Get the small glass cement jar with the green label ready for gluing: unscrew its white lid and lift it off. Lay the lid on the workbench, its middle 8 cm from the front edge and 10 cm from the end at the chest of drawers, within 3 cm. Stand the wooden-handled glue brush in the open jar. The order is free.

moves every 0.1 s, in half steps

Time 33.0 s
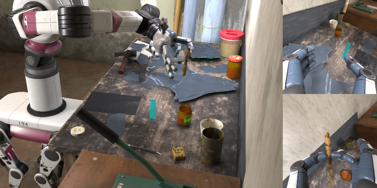C528 R543618533573537443432536436006t500486628i523579645m500509630r477587641e451577506 L530646615533557425408500460079t500549645i523452647m500453647r477452647e492556711

R528552516442486512500e544520544
R522564514448488512500
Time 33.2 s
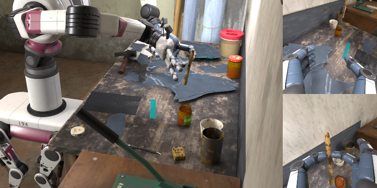C528 R546624534575528440435518426006t500486628i523579645m500509630r477587641e456579511 L530646615533557425408500460079t500549645i523452647m500453647r477452647e492556711

R518570512460492508500
R512564508478496504500
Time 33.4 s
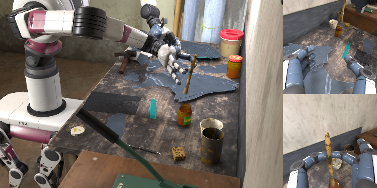C528 R548631535576520438437503423006t500486628i523579645m500509630r477587641e460583516 L530646615533557425408500460079t500549645i523452647m500453647r477452647e492556711

R508550504i500499500m500490495
R504526502
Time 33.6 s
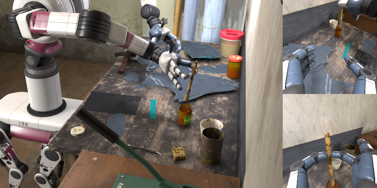C528 R549637536576519438437500422006t500486628i523578645m500509630r477587641e462586518 L530646615533557425408500460079t500549645i523452647m500453647r477452647e492556711

R500508502500500500500
hold
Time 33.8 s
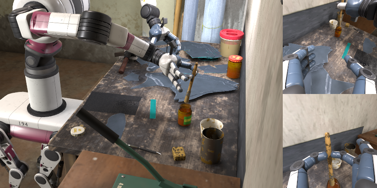C528 R549637536576519438437500422006t500486628i523578645m500509630r477587641e462586518 L530646615533557425408500460079t500549645i523452647m500453647r477452647e492556711

hold
R500512500
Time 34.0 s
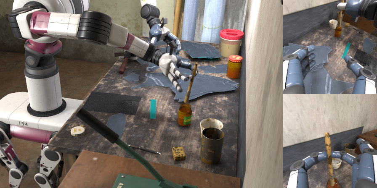C528 R549638536576519438437500422006t500486628i523578645m500509630r477587641e462587518 L530646615533557425408500460079t500549645i523452647m500453647r477452647e492556711

R498526500
R496544502
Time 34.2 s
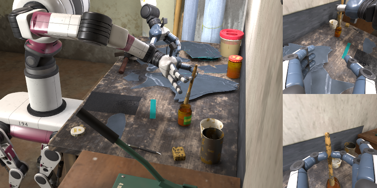C528 R549640536576519438437500422006t500486628i523578645m500509630r477587641e463588518 L530646615533557425408500460079t500549645i523452647m500453647r477452647e492556711

R496556502
R496564504
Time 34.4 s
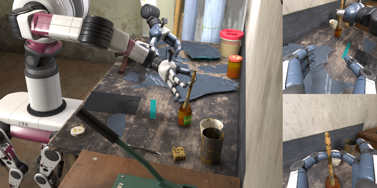C528 R548646536576519438437500422006t500486628i523578645m500509630r477587641e464592519 L530646615533557425408500460079t500549645i523452647m500453647r477452647e492556711

R496564504
R496554502
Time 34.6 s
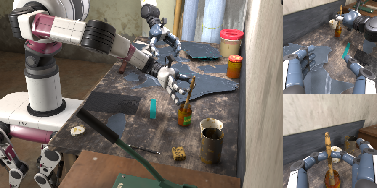C528 R548653537576519438437500422006t500486628i523578645m500509630r477587641e465596521 L530646615533557425408500460079t500549645i523452647m500453647r477452647e492556711

R496542502
R496530502t500508496m500489494
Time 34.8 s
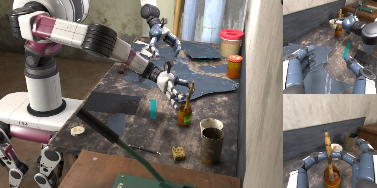C528 R548658537576519438437500422006t500486628i523578645m500509630r477587641e466599522 L530646615533557425408500460079t500549645i523452647m500453647r477452647e492556711

R498520500t500506497m500491496r500501499
R500512500t500502499m500497499r500501500
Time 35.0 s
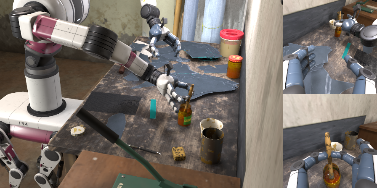C528 R547660537576519438437500422006t500486628i523578645m500509630r477587642e466601522 L530646615533557425408500460079t500549645i523452647m500453647r477452647e492556711

R500506500t500499500m500501500
Rt500497500m500502499r500501499
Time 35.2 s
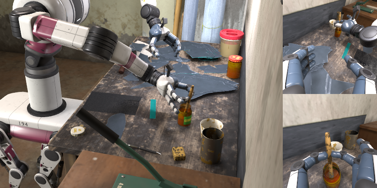C528 R547661537576519438437500422007t500486628i523578645m500511631r477586642e466601523 L530646615533557425408500460079t500549645i523452647m500453647r477452647e492556711

Rt500496500m500503499
Rt500495500m500504499r500499501
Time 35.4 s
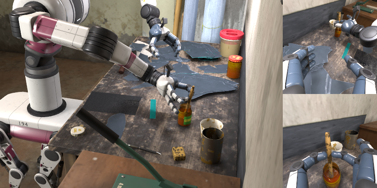C528 R547661537576519438437500422010t500484628i523578645m500512630r477586641e466601523 L530646615533557425408500460079t500549645i523452647m500453647r477452647e492556711

Rt500493500i500511494m500509500r500508495
Ri500517491r500511492
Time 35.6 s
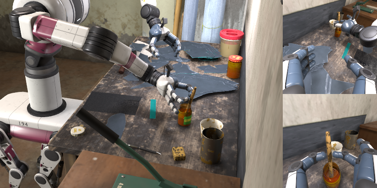C528 R547661537576519438437500422016t500481628i523579644m500515630r477588641e466601523 L530646615533557425408500460079t500549645i523452647m500453647r477452647e492556711

Rt500498501m500505501r500511492
Rt500496501i500512492m500505500r500508494
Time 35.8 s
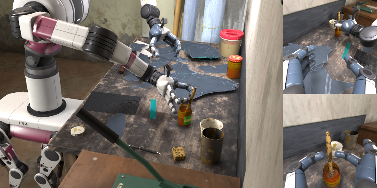C528 R547661537576519438437500422024t500478628i523592637m500520630r477594636e466601522 L530646615533557425408500460079t500549645i523452647m500453647r477452647e492556711

Ri500509493r500507494
Ri500508494
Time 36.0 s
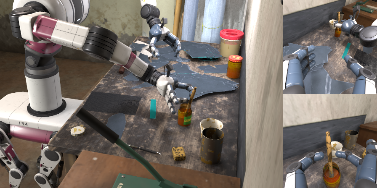C528 R547661537576519438437500422028t500477629i523597634m500522631r477599633e466601522 L530646615533557425408500460079t500549645i523452647m500453647r477452647e492556711

Rr500504496
hold
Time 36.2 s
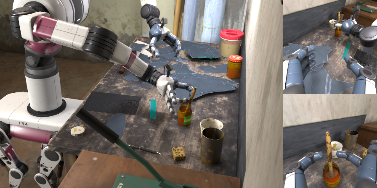C528 R547661537576519438437500422030t500476629i523602630m500523630r477601631e466601522 L530646615533557425408500460079t500549645i523452647m500453647r477452647e492556711

R498500502t500496500i500501499m500504500
R488498510t500492501m500507500
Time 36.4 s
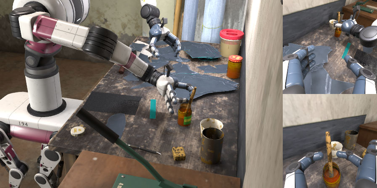C528 R547661537576519438437500422031t500475629i523601631m500524630r477602629e466601522 L530646615533557425408500460079t500549645i523452647m500453647r477452647e492556711

R478496518502500502500m500507500
R468490524504500504500t500495500
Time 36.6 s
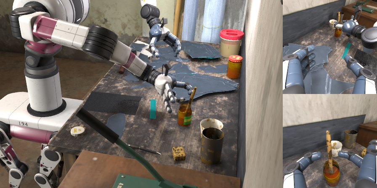C528 R545661539576520438437500422041t500470629i523601631m500528631r477602629e466601522 L530646615533557425408500460079t500549645i523452647m500453647r477452647e492556711

R462488528506500508500
R460484532514500518500
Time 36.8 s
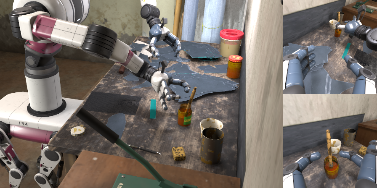C528 R541659542576523439437500422044t500468629i523601631m500530631r477602629e465599522 L530646615533557425408500460079t500549645i523452647m500453647r477452647e492556711

R460480532520500526500
R458478534522500528500
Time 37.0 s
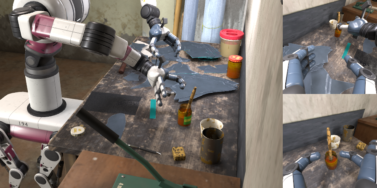C528 R536658546573534441437500422045t500468629i523601631m500531631r477602629e464595519 L530646615533557425408500460079t500549645i523452647m500453647r477452647e492556711

R460478532522500528500
R464478530520500528500
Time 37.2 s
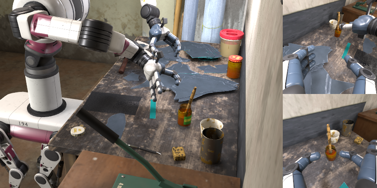C528 R532656550569546445437500422045t500468629i523601631m500531631r477602629e462592517 L530646615533557425408500460079t500549645i523452647m500453647r477452647e492556711

R468480526518500524500
R472484524514500518500
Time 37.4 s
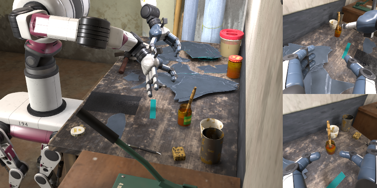C528 R528654553565556448438500422045t500468629i523601631m500531631r477602629e461589516 L530646615533557425408500460079t500549645i523452647m500453647r477452647e492556711

R478486518510502512500
hold
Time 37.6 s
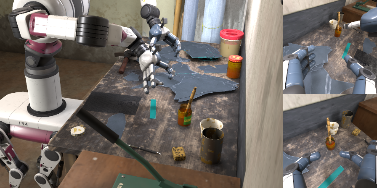C528 R526652555562561450437500422045t500468629i523601631m500531631r477602629e461588515 L530646615533557425408500460079t500549645i523452647m500453647r477452647e492556711

R496498502502500504500
R500500500
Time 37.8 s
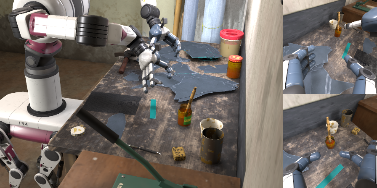C528 R525652555561562451437500422045t500468629i523601631m500531631r477602629e461588515 L530646615533557425408500460079t500549645i523452647m500453647r477452647e492556711

R500500500500500500500
hold
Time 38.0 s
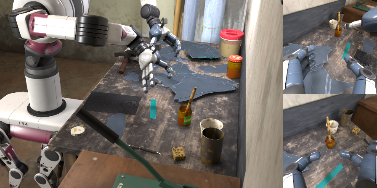C528 R525652555561562451437500422045t500468629i523601631m500531631r477602629e461588515 L530646615533557425408500460079t500549645i523452647m500453647r477452647e492556711

R500500500
hold
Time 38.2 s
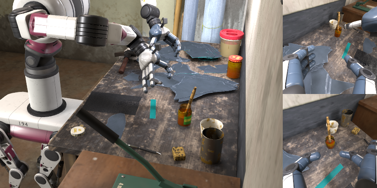C528 R525652555561562451437500422045t500468629i523601631m500531631r477602629e461588515 L530646615533557425408500460079t500549645i523452647m500453647r477452647e492556711

hold
hold
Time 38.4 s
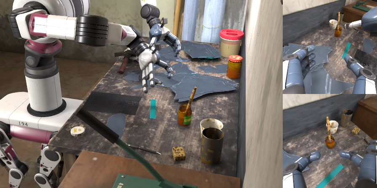C528 R525652555561562451437500422045t500468629i523601631m500531631r477602629e461588515 L530646615533557425408500460079t500549645i523452647m500453647r477452647e492556711

hold
hold
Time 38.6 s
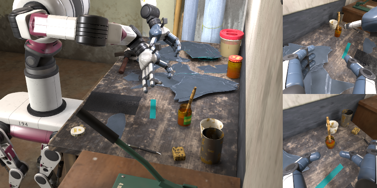C528 R525652555561562451437500422045t500468629i523601631m500531631r477602629e461588515 L530646615533557425408500460079t500549645i523452647m500453647r477452647e492556711

hold
hold
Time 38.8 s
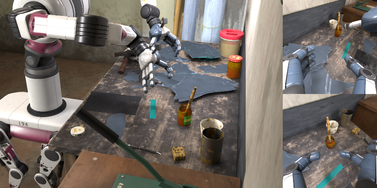C528 R525652555561562451437500422045t500468629i523601631m500531631r477602629e461588515 L530646615533557425408500460079t500549645i523452647m500453647r477452647e492556711

hold
hold
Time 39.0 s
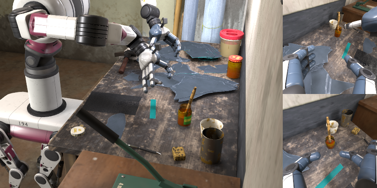C528 R525652555561562451437500422045t500468629i523601631m500531631r477602629e461588515 L530646615533557425408500460079t500549645i523452647m500453647r477452647e492556711

hold
hold
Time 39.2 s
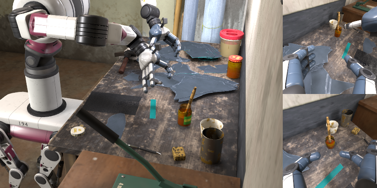C528 R525652555561562451437500422045t500468629i523601631m500531631r477602629e461588515 L530646615533557425408500460079t500549645i523452647m500453647r477452647e492556711

done
